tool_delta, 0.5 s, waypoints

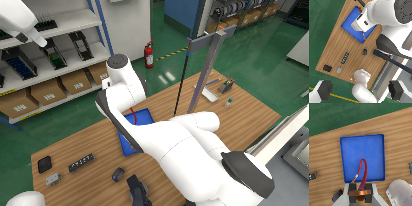R -149 525 462, -10 94 31, 95 1 30, 11. L -303 161 320, 26 95 16, 86 -15 -49, 80. Camera 1666, 0 79 61, 100 0 0

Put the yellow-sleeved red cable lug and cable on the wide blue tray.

R468433670502442465489 L500500500
